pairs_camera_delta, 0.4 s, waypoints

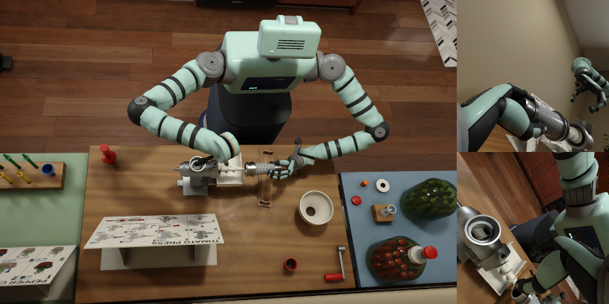R -8 15 1246, 14 59 80, -9 -79 60, 46, tips 13 10 105, 18 69 105, 3 69 106. L 154 62 1353, -98 -3 -18, -12 -61 78, 30, tips 12 -17 104, 19 -60 105, 4 -60 105. Base. Camera 2173, 12 -38 -92

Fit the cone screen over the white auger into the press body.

R: position x=+0 y=+0 z=+0 grip=+1 thumb thumb_x=+0 thumb_y=-1 thumb_z=+0 index index_x=+0 index_y=+0 index_z=+0 middle middle_x=+0 middle_y=+0 middle_z=+0 | L: position x=-12 y=+0 z=-3 rotation rx=-0.3 ry=-1.5 rz=+1.3 grip=-15 thumb thumb_x=+4 thumb_y=-31 thumb_z=-11 index index_x=-2 index_y=+20 index_z=-7 middle middle_x=+1 middle_y=+10 middle_z=-4 | base forward=+0 left=+0 turn_left=+0.0
